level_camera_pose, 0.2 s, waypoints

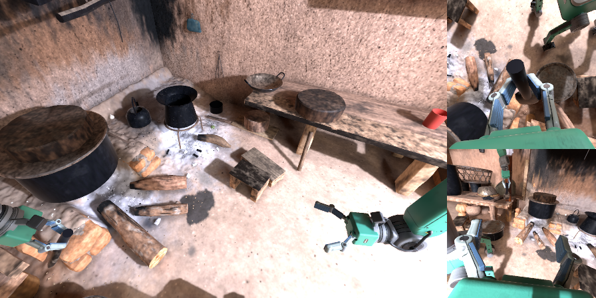R 273 561 267, -99 7 15, 16 12 98, 116. L -435 557 225, 35 93 11, 15 6 -99, 23. Base. Camera 829, 0 70 72, 100 0 0
R568640317401507515516512598116 L391639306535593511515506401023 B500500500

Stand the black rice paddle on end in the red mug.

L409632315552584515527500404000
